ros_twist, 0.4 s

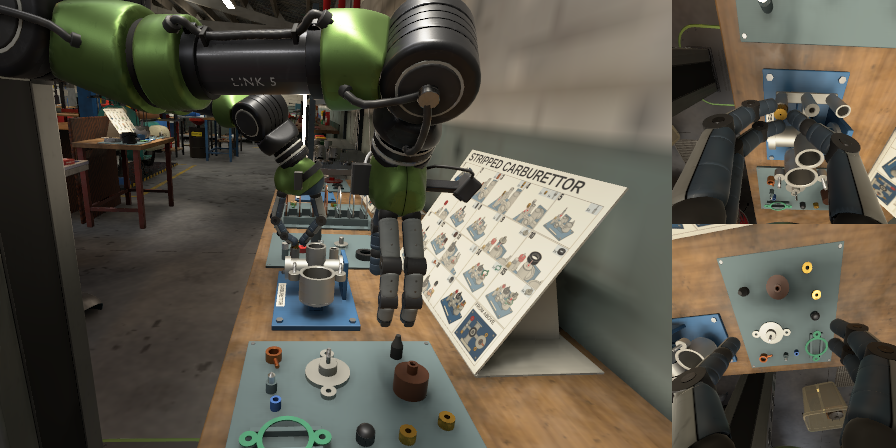R 480 -248 147, 0 0 -100, 0 -100 0, 99, tips 0 -59 145, 12 57 147, -12 57 147. L 375 70 89, 0 0 -100, 100 -4 0, 5, tips 0 12 145, 12 -16 146, -12 -5 142. Base. Camera 388 -641 331, 8 96 -28, 100 -7 6

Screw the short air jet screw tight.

right_twist: {linear: {x: 0.000, y: 0.000, z: 0.000}, angular: {x: 0.00, y: 0.00, z: 0.00}}
right_gripper: {position: 0.099}
right_thumb: {thumb_x: 0.000, thumb_y: 0.000, thumb_z: 0.000}
right_index: {index_x: 0.000, index_y: 0.000, index_z: 0.000}
right_middle: {middle_x: 0.000, middle_y: 0.000, middle_z: 0.000}
left_twist: {linear: {x: -0.003, y: 0.005, z: -0.001}, angular: {x: 0.01, y: 0.01, z: 2.02}}
left_gripper: {position: 0.010}
left_thumb: {thumb_x: 0.000, thumb_y: 0.000, thumb_z: 0.000}
left_index: {index_x: 0.000, index_y: 0.004, index_z: -0.001}
left_middle: {middle_x: 0.000, middle_y: -0.007, middle_z: 0.003}
cmd_vel: {linear: {x: 0.000, y: 0.000}, angular: {z: 0.000}}
